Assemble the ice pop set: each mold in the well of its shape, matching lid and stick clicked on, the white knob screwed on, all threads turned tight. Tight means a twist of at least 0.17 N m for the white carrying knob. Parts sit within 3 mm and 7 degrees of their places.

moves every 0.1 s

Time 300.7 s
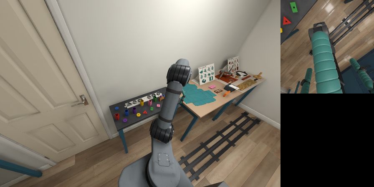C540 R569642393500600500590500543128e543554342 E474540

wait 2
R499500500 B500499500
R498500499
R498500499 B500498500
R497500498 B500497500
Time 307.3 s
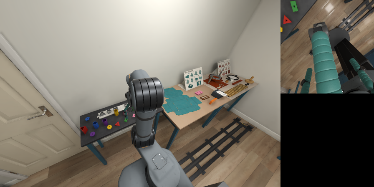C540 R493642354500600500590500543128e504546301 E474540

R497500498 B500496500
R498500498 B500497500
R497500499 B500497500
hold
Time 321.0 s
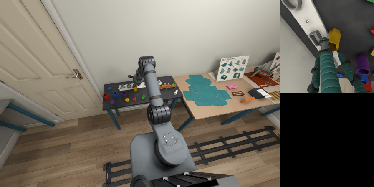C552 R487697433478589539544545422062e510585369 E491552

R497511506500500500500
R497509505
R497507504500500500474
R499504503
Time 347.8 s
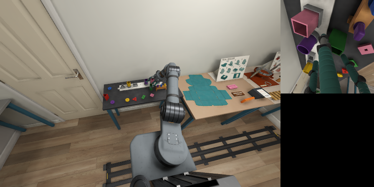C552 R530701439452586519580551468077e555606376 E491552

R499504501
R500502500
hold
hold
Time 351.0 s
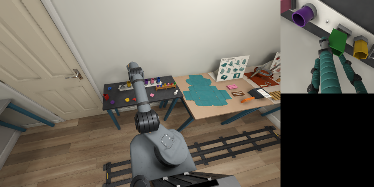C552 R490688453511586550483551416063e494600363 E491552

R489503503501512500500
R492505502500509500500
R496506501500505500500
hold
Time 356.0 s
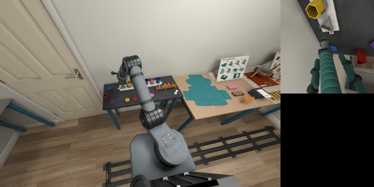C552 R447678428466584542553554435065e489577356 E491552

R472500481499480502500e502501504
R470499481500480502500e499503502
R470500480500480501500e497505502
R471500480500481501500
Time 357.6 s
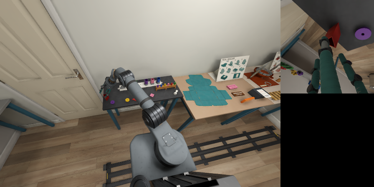C552 R408694400444582493582557508065e478605361 E491552

R500510501
hold
hold
hold
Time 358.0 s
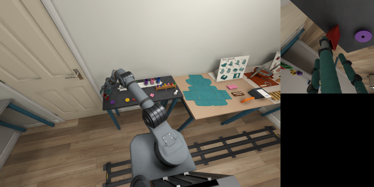C552 R408696400443582493582557508065e478608361 E491552

R497503501501499500500
R494507501501498501500
R491510500
R491510499
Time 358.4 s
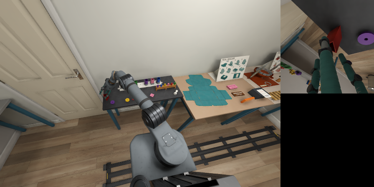C552 R405699400443582493581557510065e477613361 E491552

R492509498
R495507500500500500474
R498505501
R499504501
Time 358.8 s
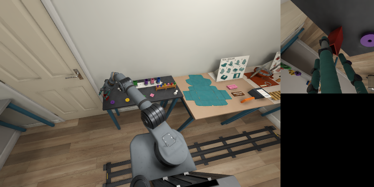C552 R403702400443582493581557510065e476620360 E491552

hold
hold
hold
hold
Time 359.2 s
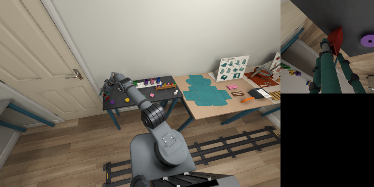C552 R403702400443582493581557510051e476620360 E491552

hold
hold
hold
hold
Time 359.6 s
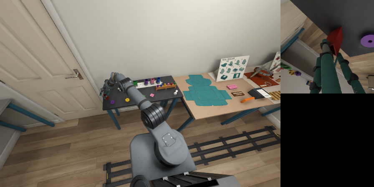C552 R403702400443582493581557510050e476620359 E491552

hold
hold
R501491501500501500500
R503482503500503500500
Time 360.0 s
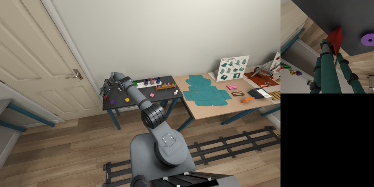C552 R404700400443582494581558509049e476618360 E491552

R511480512500508500500
R519483521500513500500
R525488528500517500500
R527492530500519499500
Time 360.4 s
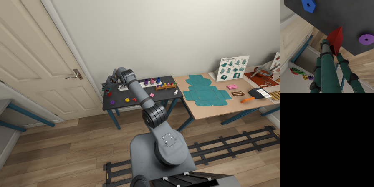C552 R412694410443582506581558492049e479605362 E491552

R528494532500519499500
R527494531500519500500
R527494531500519500500
R528494532500519500500
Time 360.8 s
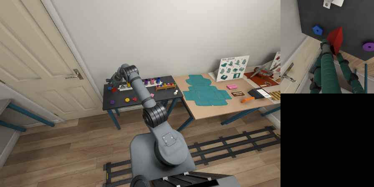C552 R424691423446582521576558469049e485598364 E491552

R528494531500519500500
R528494531501519500500
R527494530501519499500
R526495528500518499500
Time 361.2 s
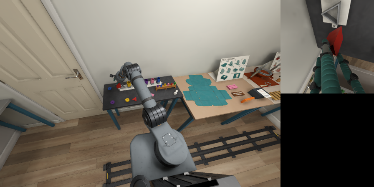C552 R436688436455582536564558449049e489596365 E491552

R522497525500516500500
R519500521500513500500
R513505514501509500500
R508509508501506500500
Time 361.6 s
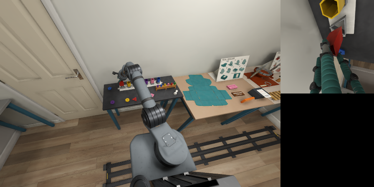C552 R443689444461582543554558439049e490597366 E491552

R502507503
hold
R500500500
hold
hold
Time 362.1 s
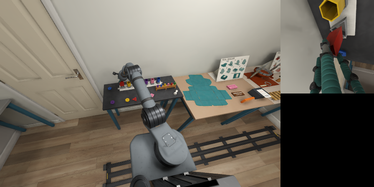C552 R444691445462581544554558439049e490599366 E491552

hold
R500503499
R500506498499500499500
R500507498
R500507499500499500500
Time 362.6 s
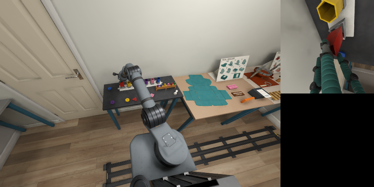C552 R444693444463582543554557438049e489600366 E491552

R500507499
R500508500
R500509500
R500510500
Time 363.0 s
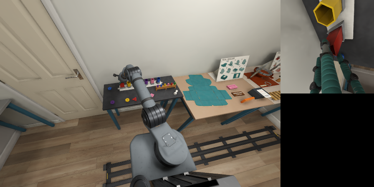C552 R444696444462582543554557439049e490603367 E491552

R500511500
R500510500
R500506500
hold
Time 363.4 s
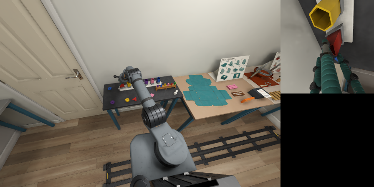C552 R444700444462582543554558439049e490606367 E491552

hold
R500502500499500500510
hold
hold
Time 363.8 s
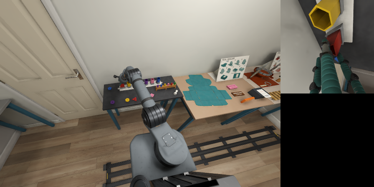C552 R444700444462582543555557439054e490606367 E491552

hold
hold
R500499500
hold
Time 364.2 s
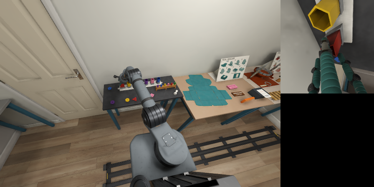C552 R444700444462582543555557439059e490606367 E491552

hold
R500491500
R500481500500500500509
R499470497500501500500
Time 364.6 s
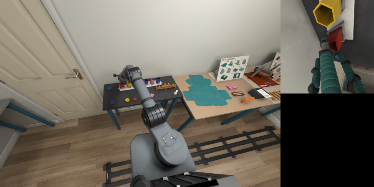C552 R444695444462582543554557439062e490603367 E491552

R497464491499503499500
R492470476498506499500
R487482461498508498500
R483492452497509498500
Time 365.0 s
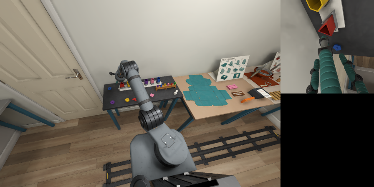C552 R439683432467583544549555433068e485587359 E491552

R483498449497510498500
R484501448497510498500
R483502447496510497500
R483502446496510497500
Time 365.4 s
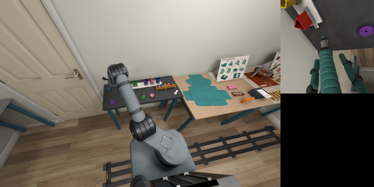C552 R432683410475586544540551424068e472580342 E491552

R485503447497510497500
R487509453497510497500
R488518459497510498500
R491532472498508498500
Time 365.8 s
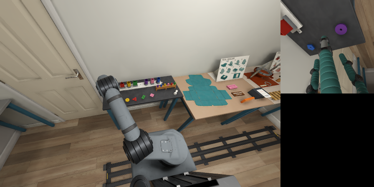C552 R426689391483588544530547417069e462583323 E491552

R495542484499505498500
R499541493499503499500
R500533497
R500525498500501500500
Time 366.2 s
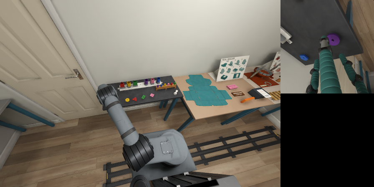C552 R425705388486589543527545415068e459597320 E491552

R499519498500501500500
R500510500500501500500
hold
R500500500
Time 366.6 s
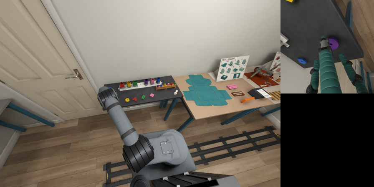C552 R425709388487589543526545415069e458602320 E491552

hold
R499501500
R499504503
R499508505
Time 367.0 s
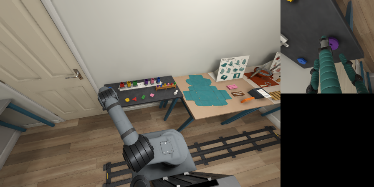C552 R425710389487589543526545415068e458603320 E491552

R499511506
R498511507
R498510505
R499507505500500500474
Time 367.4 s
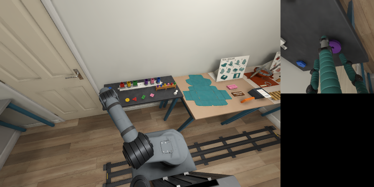C552 R424714391487589543526545415068e457608323 E491552

R499506502
R500503501
R500502500
hold
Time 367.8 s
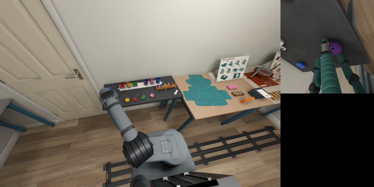C552 R424716392487589543526545415054e457609324 E491552

hold
hold
hold
hold
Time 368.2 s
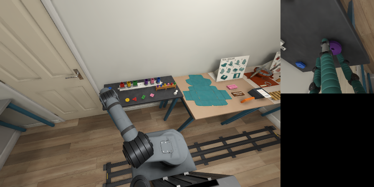C552 R424716392487589543526545415053e457609324 E491552

hold
R501493501
R504485503
R514481511
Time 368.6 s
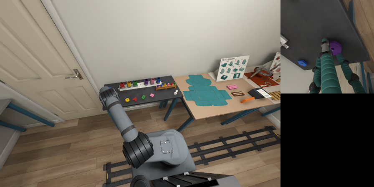C552 R425711393487589543527545415053e458607324 E491552

R527483519500501500500
R536487526500501500500
R540489529500502500500
R541489531
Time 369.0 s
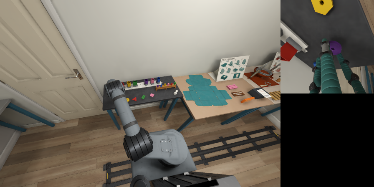C552 R441706404488589544525546414053e466599332 E491552

R541489531500501500500
R542490531499501500500
R542490530499502500500
R542490531
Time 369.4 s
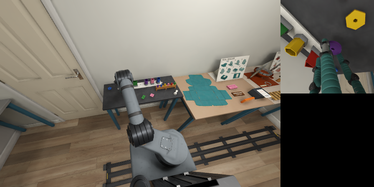C552 R459701417489589544523545414053e477592345 E491552

R541490530500501500500
R541489530500501500500e534485533
R541489530500501500500
R543490531500502501500
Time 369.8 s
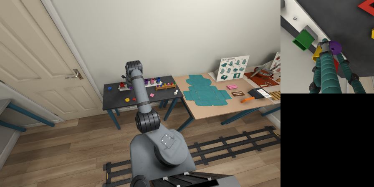C552 R477696430490589544522545413053e491586359 E491552

R542490529
R542489530500501500500
R541489531500501500500
R541489531500502500500
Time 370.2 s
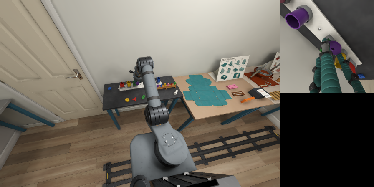C552 R495692443491590543520544413053e507585368 E491552

R542490530
R540490529501501501500
R538490528501501501500
R533493524501502500500
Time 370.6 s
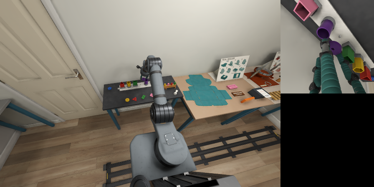C552 R512688455491590544518545412053e521589373 E491552

R526498520
R517504513
R509508507
R504506503
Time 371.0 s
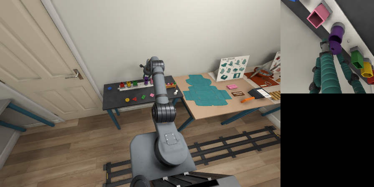C552 R519690460492589544517545412053e526595375 E491552

hold
hold
hold
hold
R500503500
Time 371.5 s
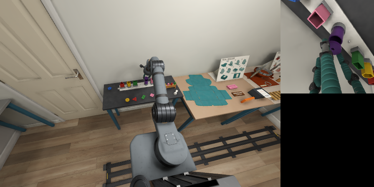C552 R519690460492589545517545412053e527596375 E491552

R501506499
R501508499
R501508498499500500500
R501507499
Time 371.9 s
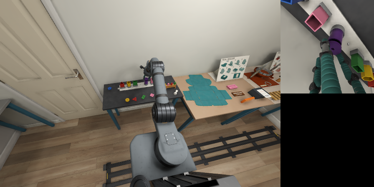C552 R519693460492590544517545412053e527597376 E491552

R500507500
R500508500
R500507500
R500507500
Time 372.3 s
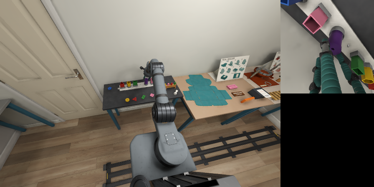C552 R519695460492589544517545412053e527600376 E491552

R500510499
R500514499
R500518498
R500519498
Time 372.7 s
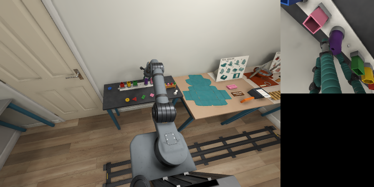C552 R519695461492589545517546413053e527601378 E491552

hold
hold
R500522498
R500525498
hold
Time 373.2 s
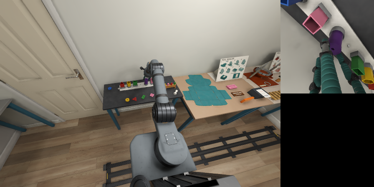C552 R519696462492589545517546413053e527601379 E491552

hold
R500524498498500500500
R500520498
R500509498
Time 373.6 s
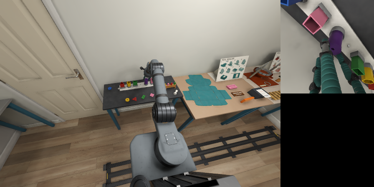C552 R519696461491589545517546413053e527601378 E491552

R500502498498500500510
R500500498
hold
hold
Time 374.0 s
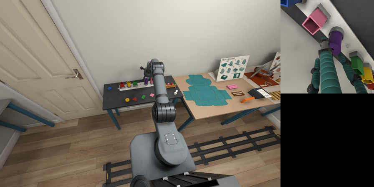C552 R520695459491589544517545412063e527599376 E491552

hold
hold
R500492500
R501482497500502500500
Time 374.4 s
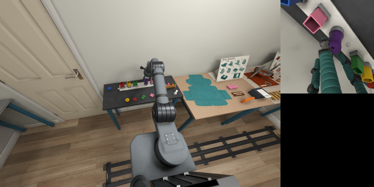C552 R520693459492589544517545412063e527598376 E491552

R505478485500506500497
R509481471500511500500
R514487459500516499500
R516494453500518499500
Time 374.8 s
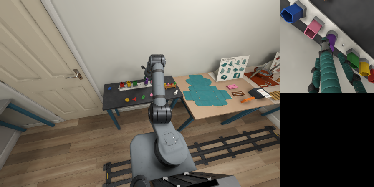C552 R524686446500589545501545411060e524583369 E491552

R514499454499517500500
R514500456499517500500
R514503459499516499500
R513507460499515499500
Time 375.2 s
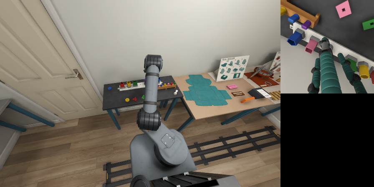C552 R530687427510589544479545413060e517576357 E491552

R513511461499515499500
R514522465499514499500
R512534471499513499500
R508538480499510499500
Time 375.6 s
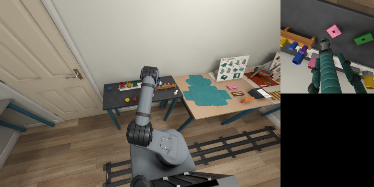C552 R534697413518589541463545418060e513585345 E491552

R505534490500507498500
R503528495500505499500
R501521498500503499500
R501512500
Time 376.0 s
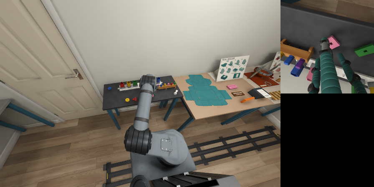C552 R535708411521589540459545421060e511598342 E491552

hold
hold
R501504502
R501510504
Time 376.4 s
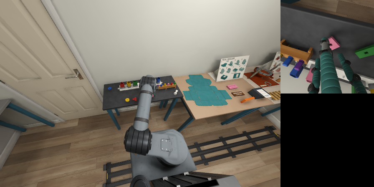C552 R535709412521589540459545421060e511600342 E491552

R502513505
R502512506
R502509505
R503507504500500500475
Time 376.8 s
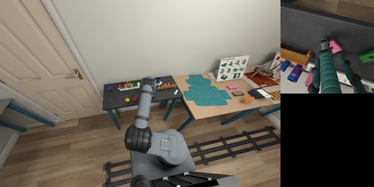C552 R536714414522589540459545421060e512605345 E491552

R501506502
R500504501
hold
R500500500
